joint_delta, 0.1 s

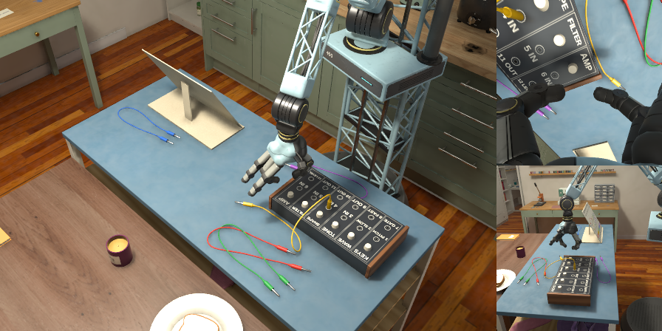R joints -28 37 0 109 1 34 39, 619 293 133, 0 1 -100, 98 -22 0, 42, tips 0 -33 158, 30 125 157, 0 32 160, -30 125 157. Torso joints 591. Base. Camera 1332 1197 1325, -38 -60 -70, -84 54 0

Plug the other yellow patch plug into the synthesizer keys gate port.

R482522483470444530467499t500500500i500500500m500500500r500500501 B500500500
